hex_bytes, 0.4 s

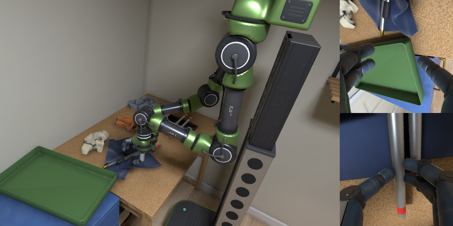R -15 894 1012, -9 99 10, -64 -14 76, 9, tips 0 -10 144, 12 17 146, -12 17 146. L -91 745 799, -42 88 24, 64 47 -61, 59, tips 0 39 145, 12 -38 147, -12 -38 147. Base. Camera 939, 7 52 85, 99 -13 0

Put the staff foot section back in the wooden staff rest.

5B580E78C8068097E3FFF8008008008008008008008008008047FD80080080080086E800800800800800800800800800800800800
